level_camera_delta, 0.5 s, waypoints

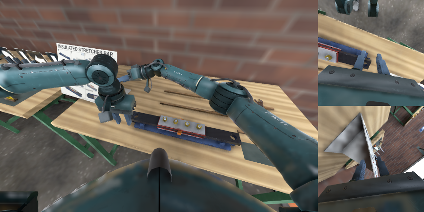R -192 301 480, -92 37 10, -29 -51 -81, 34. L -135 333 243, 0 100 0, -99 0 14, 32. Base. Head 0 46. Camera 454, 0 72 70, 100 0 0

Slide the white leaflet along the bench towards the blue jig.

R440523507500500500500 L500500500 B500500500
